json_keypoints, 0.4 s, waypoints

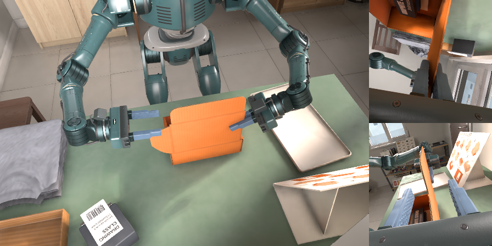R 574 -156 1000, 2 100 -6, 100 -2 -1, 56. L 557 75 906, -1 -90 -43, 100 -1 -2, 8. Base. Camera 1079 -139 1617, -62 8 -78, 18 98 -5
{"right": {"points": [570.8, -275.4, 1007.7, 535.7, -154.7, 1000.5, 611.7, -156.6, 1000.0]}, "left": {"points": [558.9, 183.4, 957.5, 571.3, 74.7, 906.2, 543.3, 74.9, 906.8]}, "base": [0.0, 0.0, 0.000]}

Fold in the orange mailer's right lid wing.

{"right": {"points": [607.1, -283.8, 975.7, 571.9, -172.0, 929.7, 647.8, -174.0, 929.6]}, "left": {"points": [558.8, 183.8, 956.9, 567.4, 74.9, 906.1, 547.4, 75.0, 906.5]}, "base": [-0.5, -0.2, 0.000]}
